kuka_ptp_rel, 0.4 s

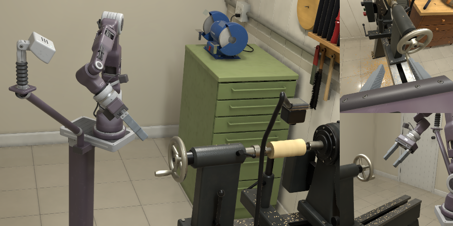R joints 53 14 -13 103 51 72 47, 386 -226 1145, 65 28 -71, 62 -73 28, 66. Camera 1220 -1635 1915, -43 82 -39, 87 49 7

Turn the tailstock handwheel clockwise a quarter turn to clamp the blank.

PTP_REL {A1 1.14, A2 14.63, A3 -1.80, A4 -3.75, A5 12.76, A6 0.11, A7 -25.21}
GRIP(60.1)
